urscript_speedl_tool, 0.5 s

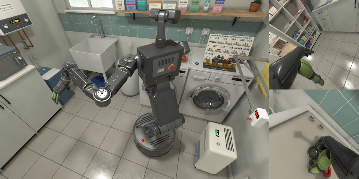R 287 843 1560, -1 100 1, 29 0 96, 36, tips 15 12 112, 15 82 113, 6 44 74, -10 40 66, -21 39 60. L -512 617 613, 1 100 1, 80 -1 60, 96, tips 15 12 123, 21 -106 124, 4 -106 125, -13 -107 122, -28 -104 102. Base. Camera 1700, -4 68 73, 100 5 0

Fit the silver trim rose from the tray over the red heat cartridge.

speedl(in_tool([0.000, 0.001, 0.007, 0.00, 0.00, 0.00]), a=5) # right
rq_move(182) # right
set_thumb([-0.002, 0.007, -0.004]) # right
set_index([0.000, -0.009, -0.006]) # right
set_middle([0.000, -0.001, -0.002]) # right
set_ring([0.000, 0.000, -0.003]) # right
set_little([0.000, 0.000, -0.002]) # right
speedl(in_tool([0.001, 0.001, 0.000, 0.00, 0.00, 0.00]), a=5) # left
rq_move(0) # left
set_thumb([0.000, 0.000, 0.000]) # left
set_index([0.000, 0.000, 0.000]) # left
set_middle([0.000, 0.000, 0.000]) # left
set_ring([0.000, 0.000, 0.000]) # left
set_little([0.000, 0.000, 0.000]) # left
set_base([0.000, 0.000, 0.000])
